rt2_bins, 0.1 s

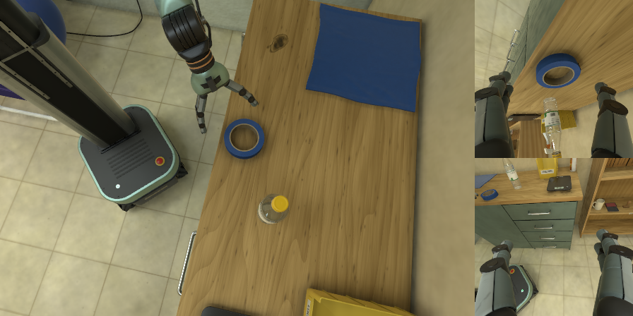R 478 -324 1033, 52 68 -52, 77 -63 -6, 126, tips 0 -75 146, 12 74 147, -12 74 147. L 393 395 943, 52 7 -85, 17 97 18, 126, tips 0 75 145, 12 -74 147, -12 -74 147. Camera 663 251 1608, -23 15 -96, 54 84 0

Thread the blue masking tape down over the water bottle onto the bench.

0 128 128 128 128 128 128 0 128 128 128 128 128 128 128 128 128 133 129 122 120 124 143 0 128 128 128 128 128 128 128 128 128
